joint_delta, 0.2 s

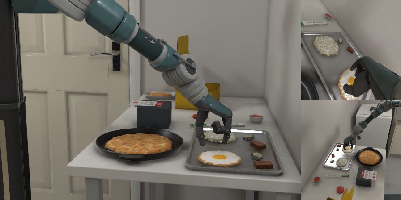R joints 49 64 -86 86 45 -23 39, 534 -328 47, 0 0 -100, 98 18 0, 30, tips 15 16 124, 15 78 125, 6 43 74, -10 40 66, -22 39 60. Torso joints 854. Base. Camera 287 -1330 369, 7 98 -20, 100 -7 0

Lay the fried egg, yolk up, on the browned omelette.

R493495502492493505504501t500500500i501500500m500500500r499500500l500500500
